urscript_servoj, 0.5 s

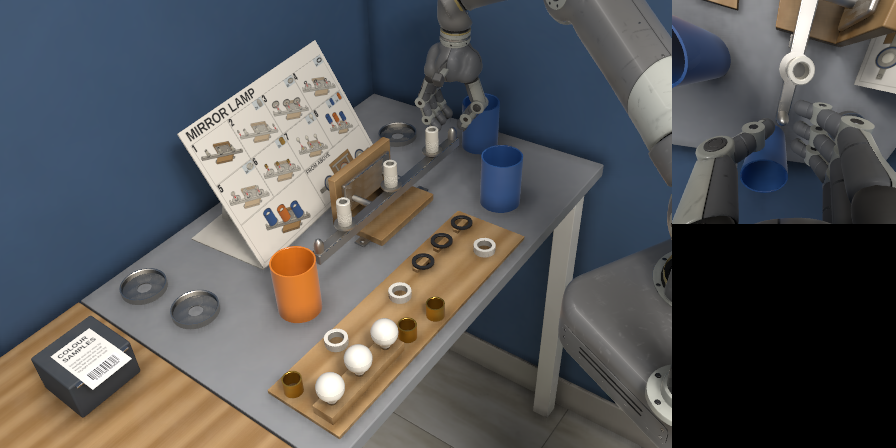R joints 7 58 6 57 -25 74 -60, 787 -49 117, 3 2 -100, 81 59 3, 25, tips 0 -25 176, 30 21 178, 0 23 178, -30 21 178. Torso joints 814. Base. Camera -407 665 948, 74 -27 -62, -40 -91 -9
servoj([0.1230, 1.0208, 0.0964, 1.0001, -0.4285, 1.2938, -1.0388])
rq_move(214)
set_thumb([0.000, -0.025, 0.176])
set_index([0.030, 0.021, 0.178])
set_middle([0.000, 0.023, 0.178])
set_ring([-0.030, 0.021, 0.178])
set_torso([0.814])
set_base([0.000, 0.000, 0.0000])

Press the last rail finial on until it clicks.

servoj([0.1222, 1.0234, 0.0957, 0.9962, -0.4297, 1.2974, -1.0398])
rq_move(234)
set_thumb([0.000, -0.019, 0.176])
set_index([0.030, 0.017, 0.178])
set_middle([0.000, 0.018, 0.178])
set_ring([-0.030, 0.016, 0.178])
set_base([0.000, 0.000, -0.0001])
